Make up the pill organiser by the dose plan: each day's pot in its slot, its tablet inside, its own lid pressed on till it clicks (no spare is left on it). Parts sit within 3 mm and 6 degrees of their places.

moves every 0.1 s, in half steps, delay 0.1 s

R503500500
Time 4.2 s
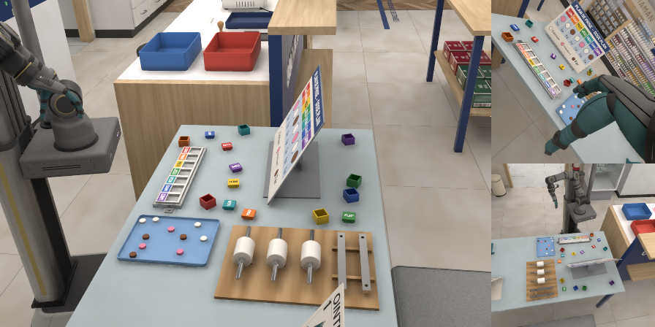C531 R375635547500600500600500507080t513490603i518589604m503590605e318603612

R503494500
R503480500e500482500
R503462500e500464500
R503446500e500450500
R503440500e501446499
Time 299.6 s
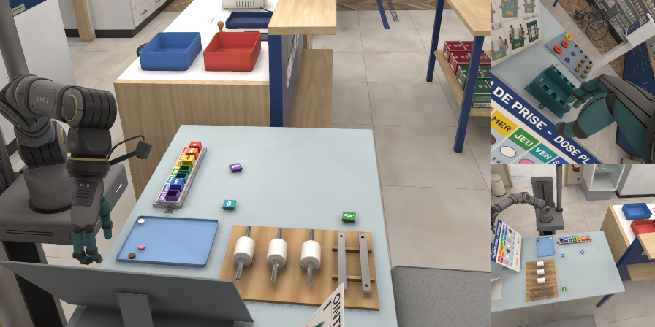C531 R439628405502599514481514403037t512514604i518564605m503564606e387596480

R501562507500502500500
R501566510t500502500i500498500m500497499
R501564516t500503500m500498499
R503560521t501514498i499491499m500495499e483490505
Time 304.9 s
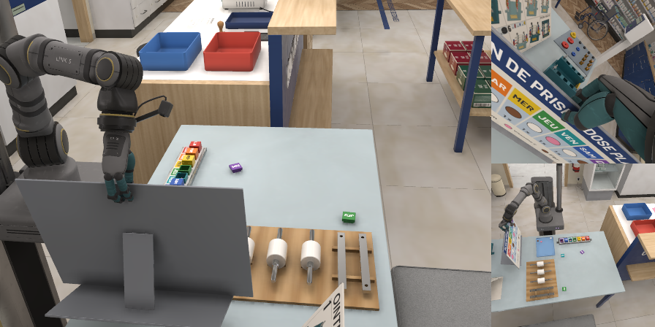C531 R444621435503599513481513403000t512532604i518542605m503543605e381582499

R534436523500488500500
R547456533500478500500
R554476538501470501500
R562490544500464500500
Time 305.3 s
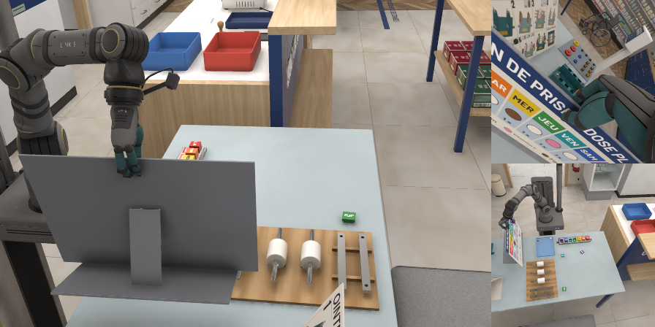C531 R451612440501599513492513401000t512532604i518542605m503543605e384584497

R570496550501462499500
R576496553501460499500
R577496554501460499500
R574498554500460500500
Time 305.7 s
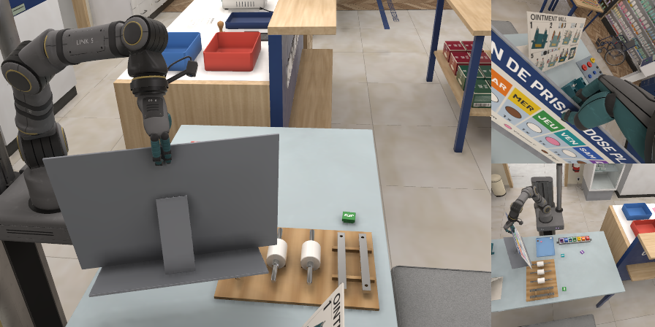C531 R462612447498599513513513402000t512532604i518542605m503543605e387585497

R571496557500462500500
R567496561500462500500
R560496562501462499500e524512497
R552498566501460499500e517508498
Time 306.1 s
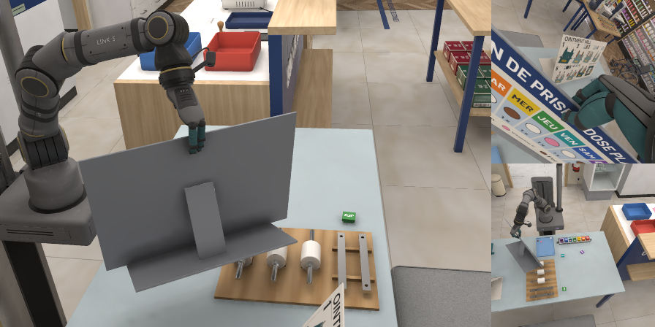C531 R476612459495599512538513409000t512532604i518542605m503543605e394588496

R547498568501460499500e513506502
R541496571500460500500e511504506
R536496575500462500500e508502509
R531496578500462500500e505500509
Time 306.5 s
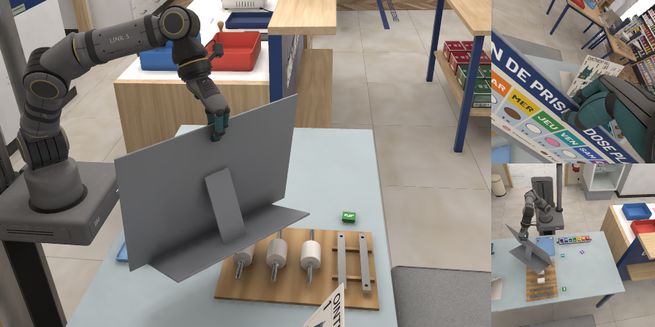C531 R484613471492599510559513421000t512532604i518542605m503543605e396588497

R528498580501462499500e502498511
R522498583501460499500e500496511
R516498586500460500500e498496510
R512496587500460500500
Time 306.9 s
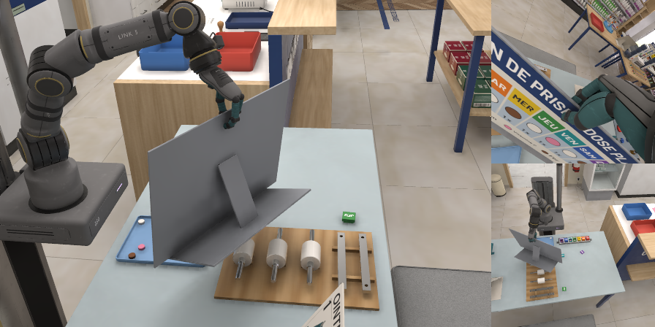C531 R488613486490599508577513437000t512532604i518542605m503543605e397588499

R509496590500462500500
R505496591503462500500t505531483
R502498593503462500500
R500498592500462500500
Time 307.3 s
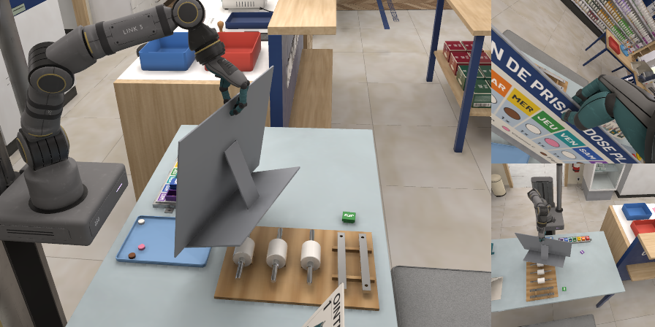C531 R490613500488599506588513454000t513532604i518542605m503543605e396587500

R498498592500462500500
R496496585500464500500
R494496573503470500500
R497496547501480501500
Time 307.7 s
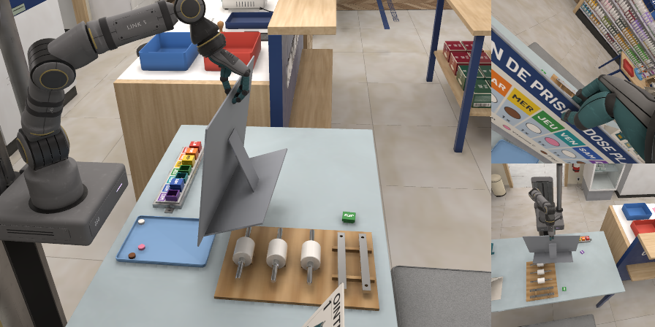C531 R490613517487599503597513477000t513532604i518542605m503543605e396586503

R498496521
hold
hold
hold
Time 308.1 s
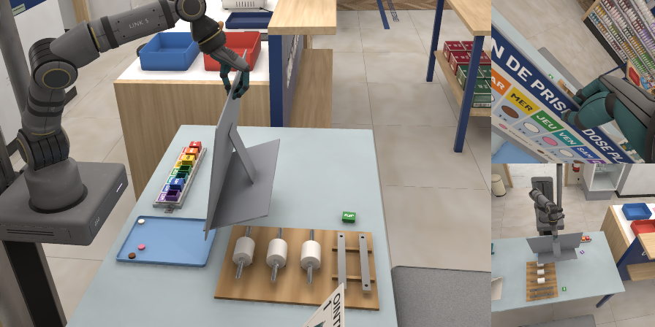C531 R489613520487599503597514482000t513532604i518542605m503543605e396586503

hold
hold
R497498497
hold
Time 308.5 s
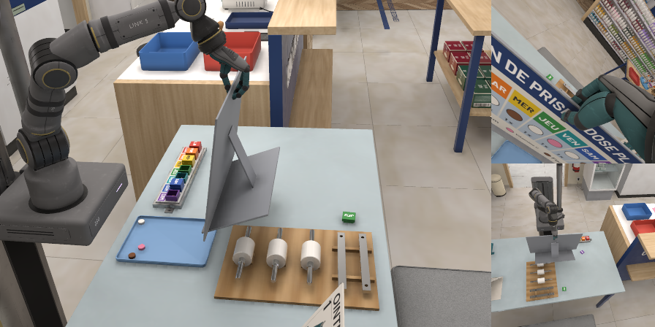C531 R489614520487599503597514482000t513532604i518542605m503543604e396586503

hold
hold
R499496514500494500500e504504496
R497496527500488500500
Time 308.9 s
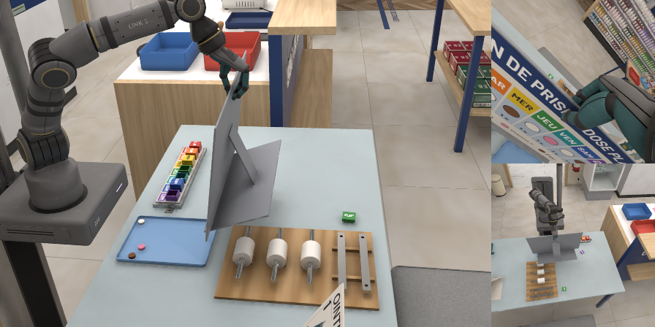C531 R489614521487599503597514482000t513532604i518542605m503543604e396586503

R497496527
R498496513500494500500t505532482m501491495
hold
hold
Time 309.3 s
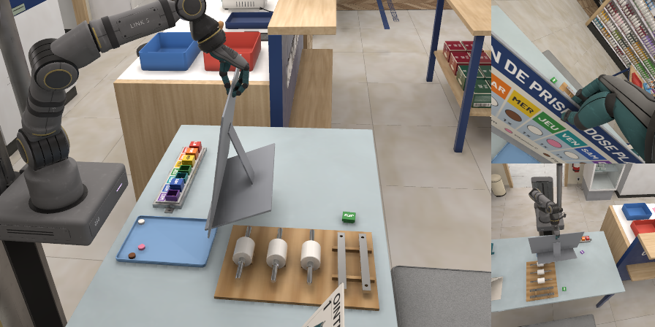C531 R489614524487599502598513487000t513532604i518542605m504543605e397586503

hold
B502506500
B505516500
B508528500
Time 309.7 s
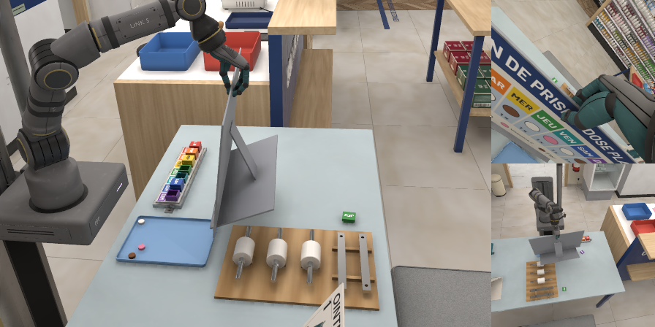C531 R489614525487599502598513487000t513532604i518542605m505543605e397586504

B511538500
B514547500
R501496504 B517555500
B518560500
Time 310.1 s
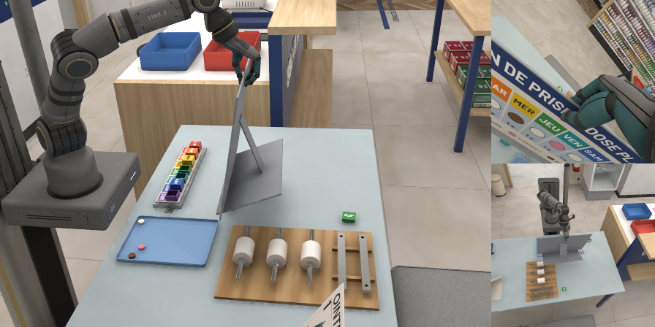C531 R499614544487599502598513487000t513532604i518542605m505543604e407586524

B518563500
B519563500
B519561500
B517557500
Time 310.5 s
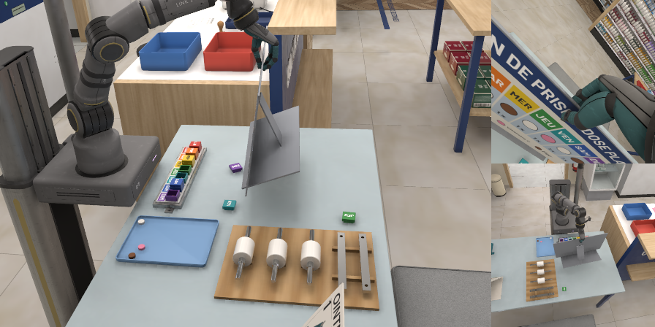C531 R511614571487599502598513487000t513532604i518542605m505543605e419586549

B515551500
B512542500
B510533500
B507522500
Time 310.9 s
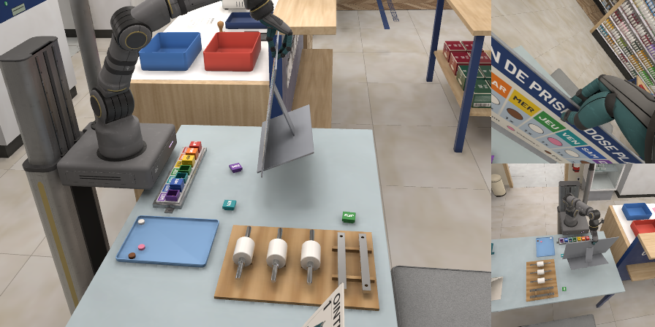C531 R519614587487599502598514487000t513532604i518542605m505543605e425586564

B503510500
hold
hold
hold
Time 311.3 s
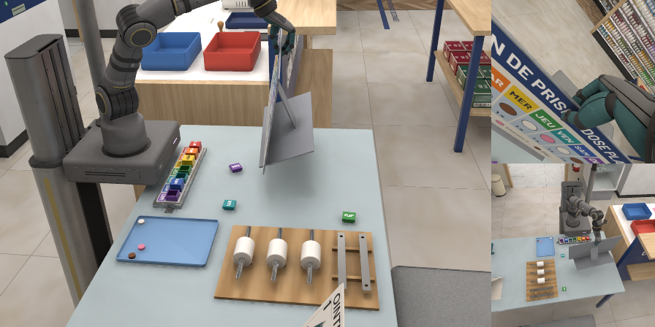C531 R520614590487599502598513487000t513532604i518542605m505543605e428586569

hold
R501522499
R501548499
R503562500
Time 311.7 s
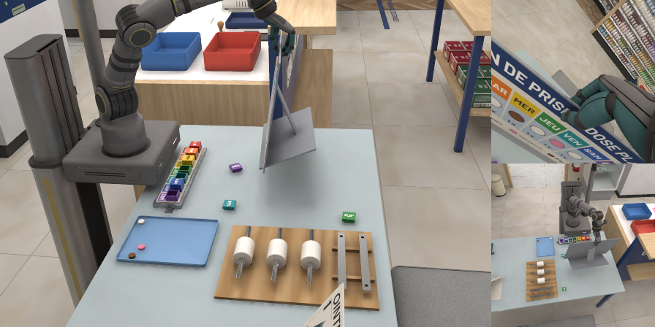C531 R520618590487599502598514487000t513532604i518542605m505543604e427586569

R501554501501502501500
R501534501
hold
R499500499500500500500
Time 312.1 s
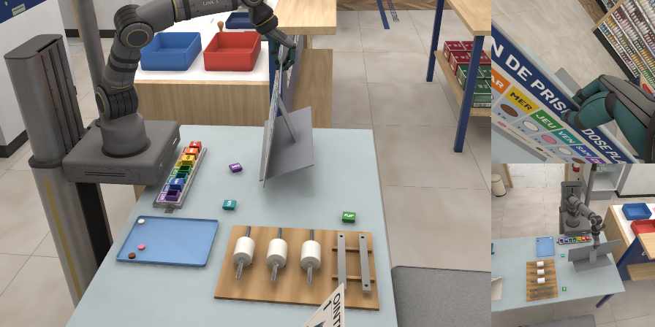C531 R521626591486599502598514486000t513532604i518542605m505543605e427586568

hold
Rt506532482
R500500500
R500520500
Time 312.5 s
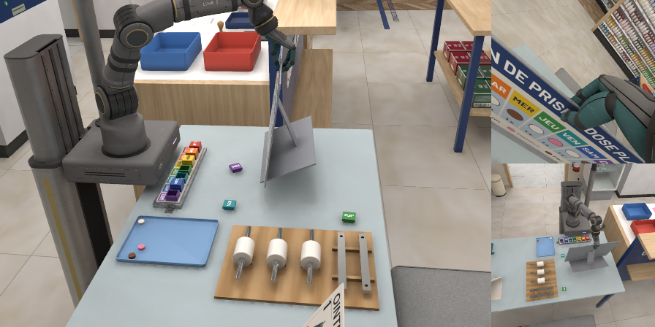C531 R521626591486599502598514486000t513532604i518542605m505543604e426586568

R500544500
R499554499
R500550497e500504489
R506536497e506508489
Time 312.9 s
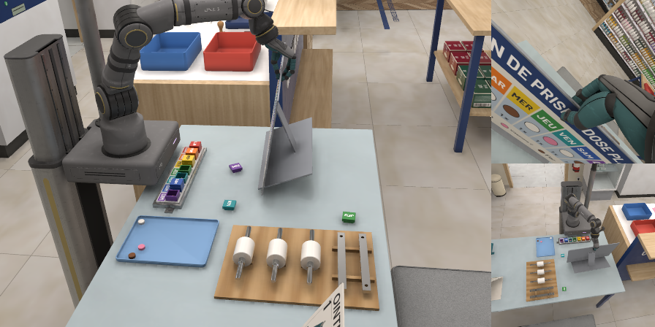C531 R521635591486599502598514486000t513532604i518542605m505543605e426586567

R513526496
R526516495
R537510496
R550510495
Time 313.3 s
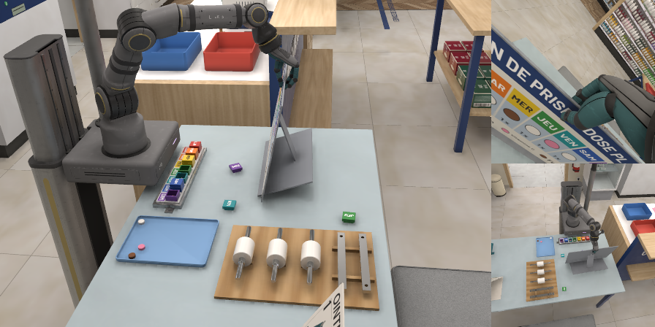C531 R525639590486599502598514486000t513532604i518542605m505543605e430589566

R557512494
R560516494
R557520494
R555522495
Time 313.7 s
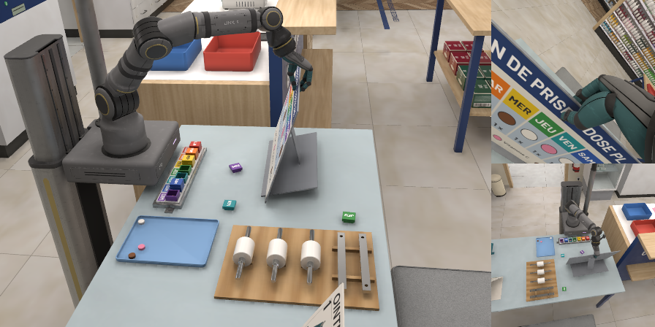C531 R534641589486599502598515486000t514532604i518542605m505543605e438593566

R551522494499500499500
R544522495
R538522495
R528518496
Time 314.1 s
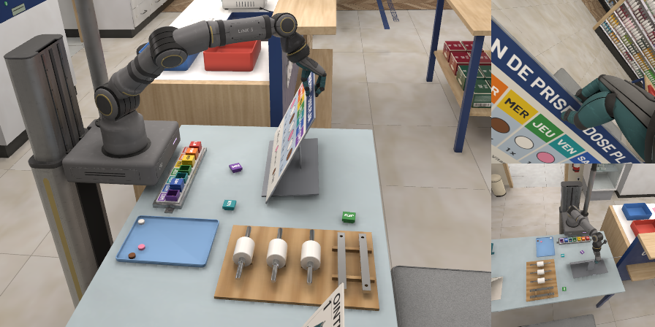C531 R543646588486599502598515486000t514532604i518543605m505544605e448602569

R520514498t504525488i498484492m499492496
Rt501509497i499494498m500497499
Rt500499500i500500499m501500500
Rt500499500i500501500m501501500
